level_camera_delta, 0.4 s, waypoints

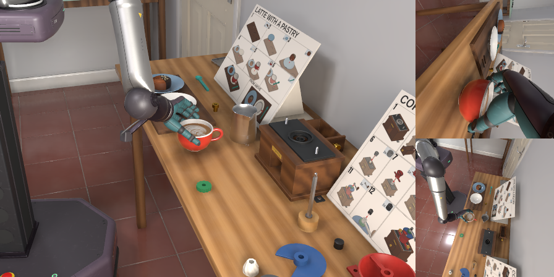R -23 650 1149, 72 67 15, -21 0 98, 90, tips 17 -6 125, 22 99 126, 4 100 125, -13 93 121, -27 95 107. Base. Camera 1488, 1 50 86, 100 -3 0

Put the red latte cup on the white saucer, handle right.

R494468523500517500485t496536501i499477502m501480499r500500500l500500500 B500500500
